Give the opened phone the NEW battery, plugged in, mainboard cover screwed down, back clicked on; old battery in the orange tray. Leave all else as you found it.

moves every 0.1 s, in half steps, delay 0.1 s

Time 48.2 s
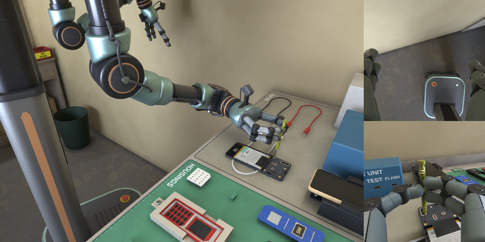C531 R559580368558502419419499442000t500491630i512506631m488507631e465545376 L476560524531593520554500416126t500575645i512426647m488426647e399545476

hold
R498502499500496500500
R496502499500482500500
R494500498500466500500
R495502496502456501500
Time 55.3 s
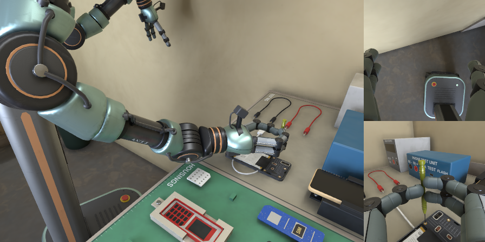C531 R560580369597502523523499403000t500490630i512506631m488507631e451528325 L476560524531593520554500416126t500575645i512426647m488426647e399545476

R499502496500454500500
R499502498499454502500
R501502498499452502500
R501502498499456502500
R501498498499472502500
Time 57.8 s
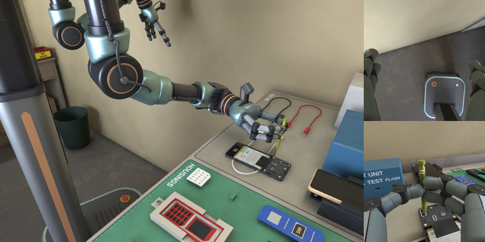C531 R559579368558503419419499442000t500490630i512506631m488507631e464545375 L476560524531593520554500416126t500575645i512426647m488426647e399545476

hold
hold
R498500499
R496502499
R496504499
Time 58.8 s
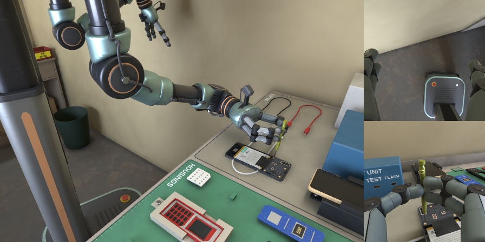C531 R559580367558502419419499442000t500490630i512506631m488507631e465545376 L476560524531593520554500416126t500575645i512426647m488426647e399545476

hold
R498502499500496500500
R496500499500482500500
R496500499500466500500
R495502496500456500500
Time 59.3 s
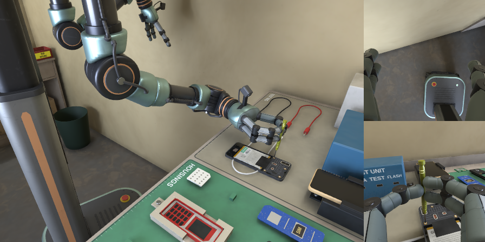C531 R559580368565502424424499435000t500490630i512506631m488507631e463545374 L476560524531593520554500416126t500575645i512426647m488426647e399545476

R495502496500454500500
R497502497500452500500
R497502497500452500500
R497502497500452500500
R497502497500454500500
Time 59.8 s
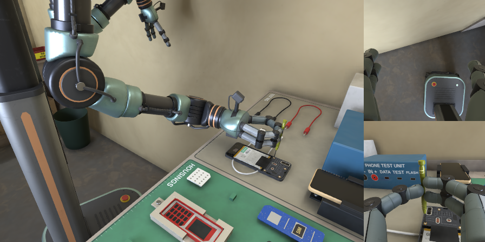C531 R560580368589502455455499411000t500490630i512506631m488507631e449542359 L476560524531593520554500416126t500575645i512426647m488426647e399545476

R497502495499454502500
R497502495501452502500
R499502498502452501500
R497504497500454500500
R497504495499454502500
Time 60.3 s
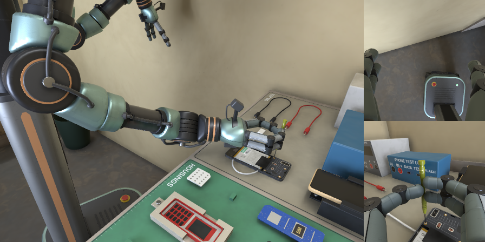C531 R560580368600502494494499400000t500490630i512506631m488507631e446535339 L476560524531593520554500416126t500575645i512426647m488426647e399545476

R499504496499452502500
R499504498500454500500i500483486m500481483
R499502498500454500500
R499502498499454502500
R499502496499452502500
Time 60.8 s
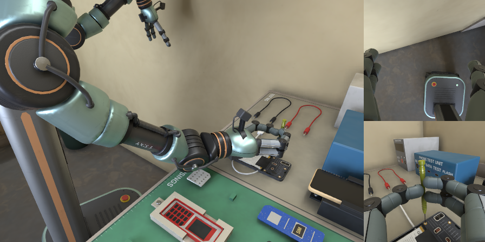C531 R560580369594502534534499406000t500490630i512506631m488507631e452526323 L476560524531593520554500416126t500575645i512426647m488426647e399545476

R499502498500454500500
R499502498500454500500
R499502498500454500500
R499502498498452501500
R501502498498452501500
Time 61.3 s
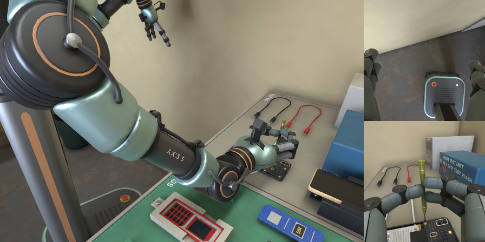C531 R560580369573501569569499427000t500490630i512506631m488507631e464521316 L476560524531593520554500416126t500575645i512426647m488426647e399545476

R501502498499458502500
R501498498499472502500
R498494499
R498490499
R498486501501504498500
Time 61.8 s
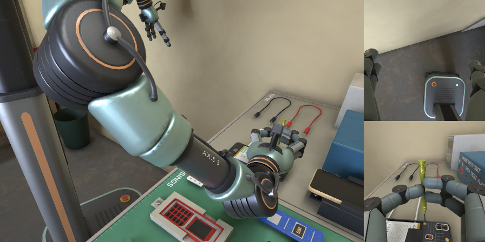C531 R560580369553503584584499447000t500490630i512506631m488507631e474520316 L476560524531593520554500416126t500575645i512426647m488426647e399545476

R498488501501530498500
R495492503501556498500
R491496502500570500500
R491496502500572500500
R493498502500572500500
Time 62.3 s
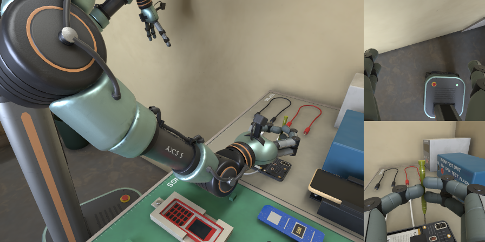C531 R560578369581502558558499419000t500490630i512506631m488507631e464519314 L476560524531593521554500416126t500575645i512426647m488426647e399545476

R495500503500572500500
R499498504500574500500
R499498502499578502500
R499498502498582501500
R498500501498584501500
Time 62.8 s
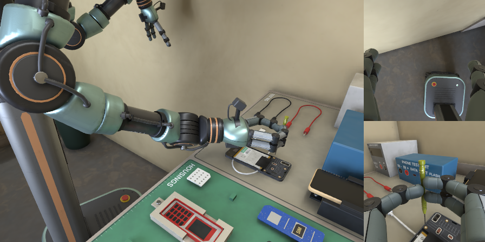C531 R560578368600502495495500400000t500490630i512506631m488507631e446532332 L476560524531593521554500416126t500575645i512426647m488426647e399545476

R499502504500590500500
R499504504500576500500
R499504504499554502500
R499500498499528502500
R499498498500512500500
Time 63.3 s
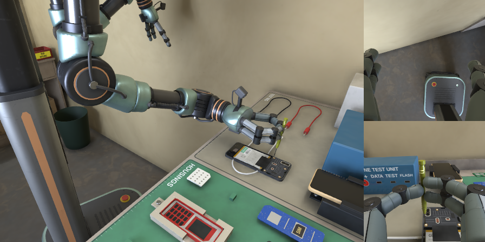C531 R560579368578503437437499422000t500490630i512506631m488507631e452544364 L476560524531593520554500416126t500575645i512426647m488426647e399545476

hold
hold
R498500499
R500502500
R499504498
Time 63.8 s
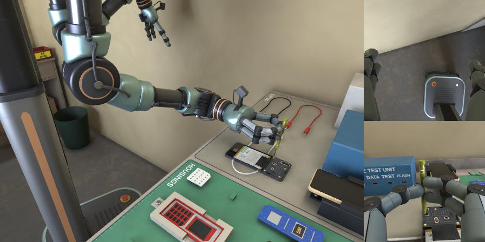C531 R559579368576503435435499424000t500490630i512506631m488507631e454544367 L476560524531593520554500416126t500575645i512426647m488426647e399545476

R499504498
R499504498
R500502500
R498502499
hold
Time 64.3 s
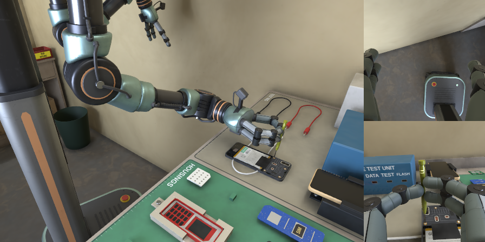C531 R560580367576502435435499424000t500490630i512506631m488507631e455544367 L476560524531593520554500416126t500575645i512426647m488426647e399545476

hold
R496502499500482500500
R496502499500464500500
R495502496500454500500
R497502495500454500500
R497502495500454500500
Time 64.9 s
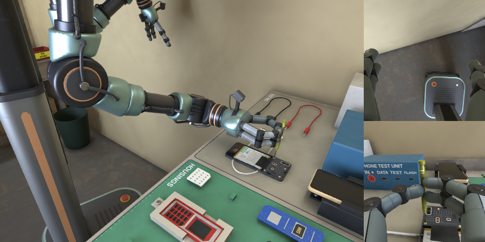C531 R559580368587502452452499413000t500490630i512506631m488507631e449542358 L476560524531593520554500416126t500575645i512426647m488426647e399545476

R497502497500452500500
R497502497500452500500
R497504497499452502500
R497504497499454502500
R499504496499454502500
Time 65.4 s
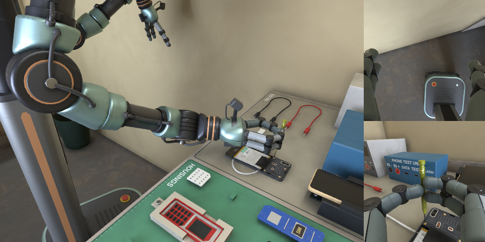C531 R560580368600502491491499400000t500490630i512506631m488507631e446535339 L476560524531593520554500416126t500575645i512426647m488426647e399545476

R499504496499454502500
R499504498499454502500
R499502498500454500500
R499502496500452500500
R499502496500452500500
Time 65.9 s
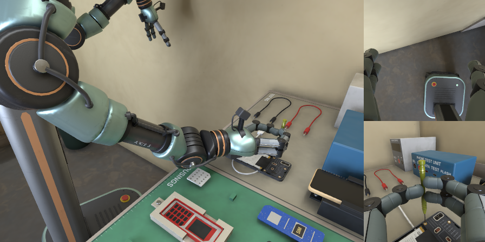C531 R560580369595502530530498405000t500490630i512506631m488507631e453526323 L476560524531593520554500416126t500575645i512426647m488426647e399545476

R499502498499454502500
R499502498499454502500
R501502498499456502500
R501498498499470502500
R498494499
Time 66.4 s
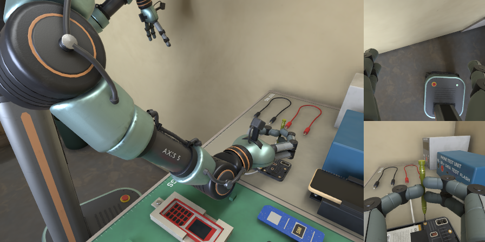C531 R560580369576502565565499424000t500490630i512506631m488507631e464521315 L476560524531593520554500416126t500575645i512426647m488426647e399545476

R498490499
R498486501501504498500
R498488501501528498500
R495492503501554498500
R493496502500568500500
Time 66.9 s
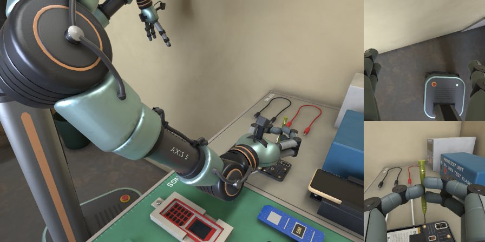C531 R560578369577501564564499423000t500490630i512506631m488507631e464519314 L476560524531593521554500416126t500575645i512426647m488426647e399545476

R493498502499572502500
R495498503499572502500
R499498504498572499500
R499500502498584499500
R499500502500600500500t500516491m500480482
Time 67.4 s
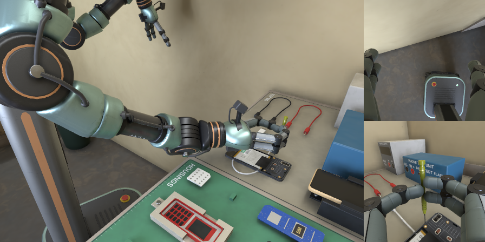C531 R560578368600502506506499400000t500490630i512506631m488507631e447531330 L476560524531593521554500416126t500575645i512426647m488426647e399545476

R499502504499606502500
R500502506499602502500
R500502506499586502500
R499500502499562502500
R499500498498534499500
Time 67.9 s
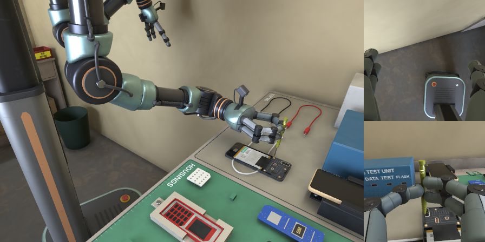C531 R559579368570502429429499430000t500490630i512506631m488507631e457545370 L476560524531593520554500416126t500575645i512426647m488426647e399545476

R497498495500514500500
hold
hold
hold
hold
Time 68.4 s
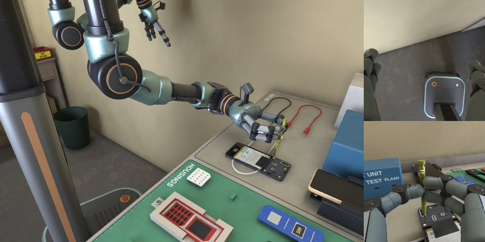C531 R559579367558503419419499442000t500490630i512506631m488507631e464545375 L476560524531593520554500416126t500575645i512426647m488426647e399545476

hold
R501498498
hold
hold
hold
